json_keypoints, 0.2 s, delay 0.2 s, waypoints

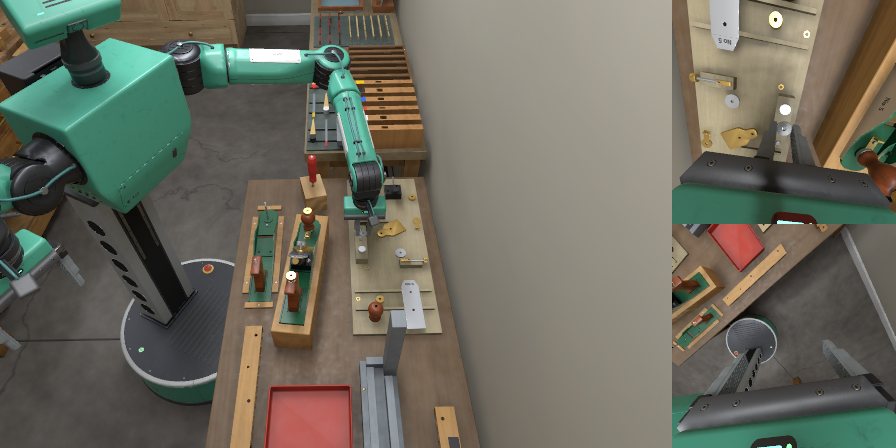R 376 -438 523, 0 0 -100, 0 -100 0, 110. L 626 215 135, 0 0 -100, -89 -46 0, 21. Base. Camera 931 -551 1116, -30 58 -76, 90 45 -1
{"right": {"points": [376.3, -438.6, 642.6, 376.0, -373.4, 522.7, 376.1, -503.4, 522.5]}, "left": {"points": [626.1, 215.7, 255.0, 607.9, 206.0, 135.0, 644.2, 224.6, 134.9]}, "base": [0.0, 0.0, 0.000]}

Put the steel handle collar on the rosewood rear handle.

{"right": {"points": [376.5, -438.5, 642.5, 376.4, -373.4, 522.6, 376.4, -503.4, 522.5]}, "left": {"points": [595.7, 184.1, 294.2, 579.9, 176.3, 174.2, 610.7, 192.3, 174.1]}}
